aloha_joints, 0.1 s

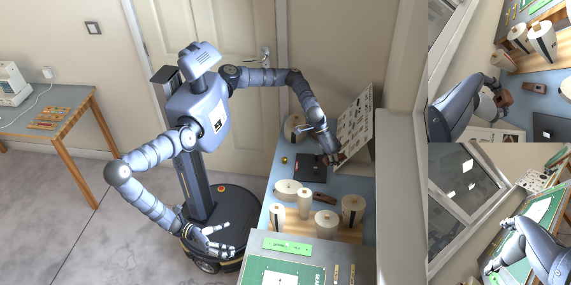R joints 25 115 -88 124 99 64 69, 381 -480 309, 83 55 -9, 56 -82 12, 96, tips 15 -12 123, 21 106 124, 4 106 125, -13 107 122, -28 104 102. L joints 70 40 -78 100 56 -59 17, 592 109 193, 11 12 -99, -73 68 0, 34, tips 16 -22 124, 24 -71 125, 6 -71 125, -10 -42 56, -22 -42 51. Torso joints 615. Base. Camera 831 -1106 1477, -42 61 -68, 88 44 -15
[1.228, 0.692, -1.355, 1.739, 0.970, -1.024, 0.300, 0.35, 0.016, -0.022, 0.124, 0.024, -0.071, 0.125, 0.006, -0.071, 0.125, -0.010, -0.042, 0.056, -0.022, -0.042, 0.051, 0.430, 2.002, -1.527, 2.160, 1.728, 1.120, 1.211, 1.00, 0.015, -0.012, 0.123, 0.021, 0.106, 0.124, 0.004, 0.106, 0.125, -0.013, 0.107, 0.122, -0.028, 0.104, 0.102, 0.615, 0.000, 0.000, 0.000]

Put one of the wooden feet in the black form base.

[1.276, 0.726, -1.330, 1.963, 0.849, -1.301, 0.697, 0.20, 0.019, -0.056, 0.112, 0.022, -0.053, 0.120, 0.006, -0.055, 0.119, -0.010, -0.043, 0.056, -0.021, -0.042, 0.051, 0.430, 1.998, -1.528, 2.158, 1.729, 1.120, 1.210, 1.00, 0.015, -0.012, 0.123, 0.021, 0.106, 0.124, 0.004, 0.106, 0.125, -0.013, 0.107, 0.122, -0.028, 0.104, 0.102, 0.616, 0.000, 0.000, 0.000]
